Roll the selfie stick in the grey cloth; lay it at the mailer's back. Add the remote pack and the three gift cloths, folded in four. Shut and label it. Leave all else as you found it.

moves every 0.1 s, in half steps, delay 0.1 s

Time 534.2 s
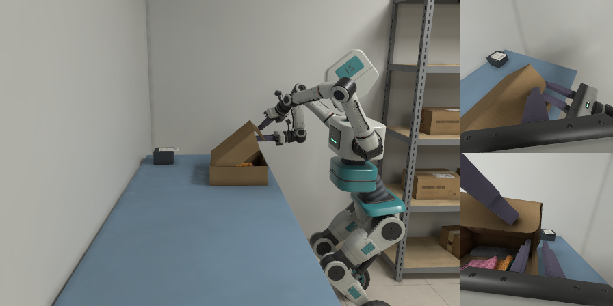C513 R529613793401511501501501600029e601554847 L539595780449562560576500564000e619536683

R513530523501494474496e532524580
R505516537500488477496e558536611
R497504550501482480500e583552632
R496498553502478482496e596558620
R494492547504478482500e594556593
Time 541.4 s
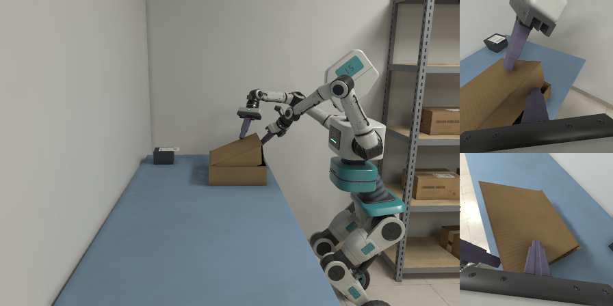C513 R515609780469580449414499550000e597566856 L540616780447567553570500571000e621533697

L494496500
R508508499 L494498500
R509512501 L496502501
R511516500 L498506501
R511518500 L498508501
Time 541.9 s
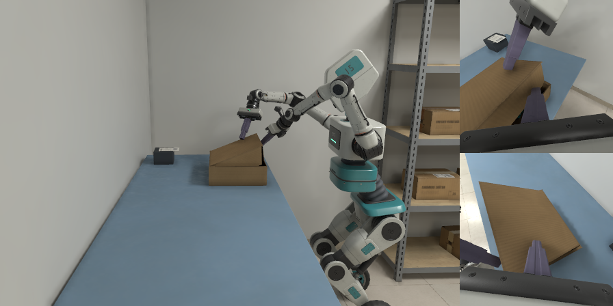C513 R515610780469580449414499550000e598566856 L541618780447567552570500571000e621533698

R511518500 L498510501
R511520500 L498510501
R511520500 L498510501
R511522500 L498510501
R509524501 L498508501
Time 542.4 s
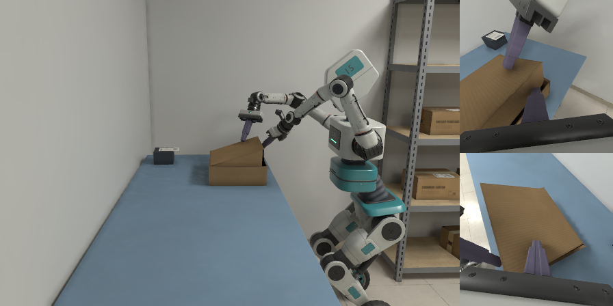C513 R517613780469580449413499550000e598567858 L542622780447567552570500571000e621533701

R507526502 L498508501
R504522500 L496506501
R504518499 L498504501
hold
hold
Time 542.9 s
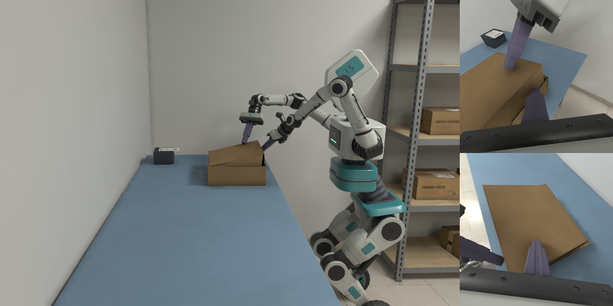C513 R518616780470581449413499550000e598568859 L542624780447567552570500571000e621533704

hold
L501496502
L507496502
L513496500
L516494496
R501504497 L515492494
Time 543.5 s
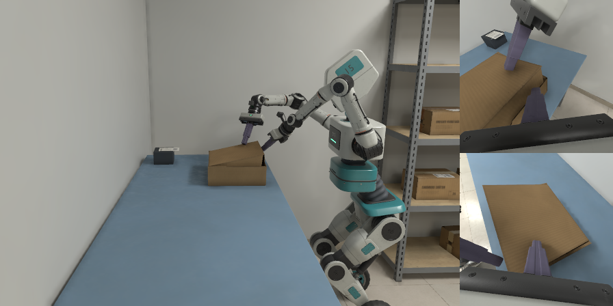C513 R518616780470581449413500550000e598568859 L544623780446566552570500571000e624532704

R501508497 L512486491
R504514499 L510482488
R504516499 L511478483
R504518499 L508474480
R504518499 L504474477
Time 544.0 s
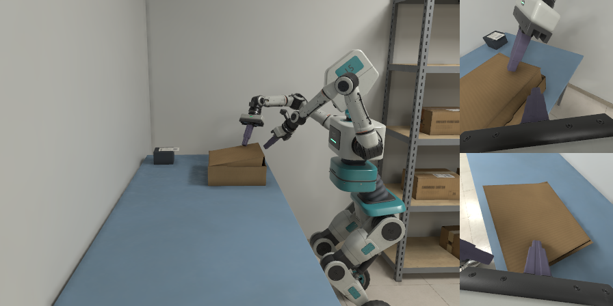C513 R519619780470581449413500550000e598569860 L547618776446566552570500571000e628530697

R504520499 L501478474
R504518499 L499478475
R504516499 L498480471
R502516499e500500500 L497480469
R502516499e499498498 L496484467
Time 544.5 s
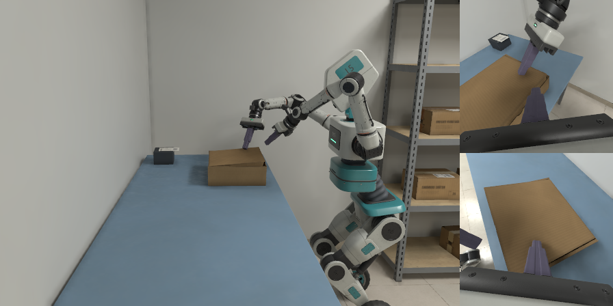C513 R520623779470581449413500550000e598570861 L547612769446566553570500571000e629530685

R500512500 L496486467
R500510500 L494488466
R500510500 L492490462
R500510500 L492494460
R500510500 L491496463e499518456
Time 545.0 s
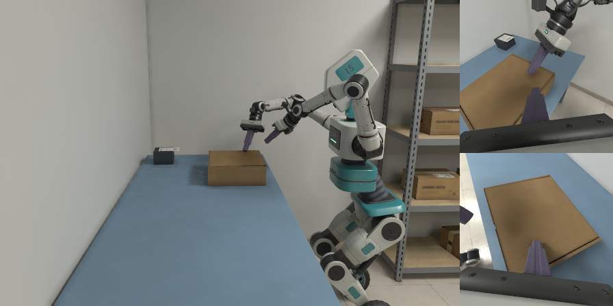C513 R520626779470581449413500550000e598570861 L546608759446566553570500571000e630533673

L493498469e496518461
R500504500 L494498477e495514470
L496498489
hold
L500500500
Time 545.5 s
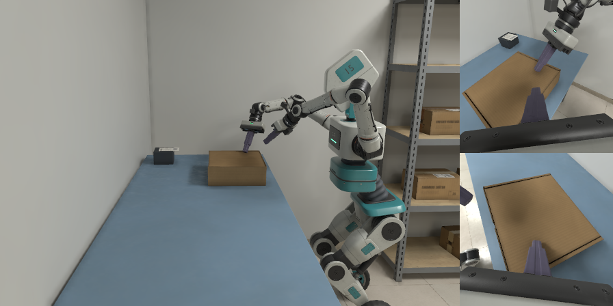C513 R520627779470581449413500550000e598571861 L544608753447566553570500571000e629536666

hold
hold
R500506500
hold
R500506500
hold
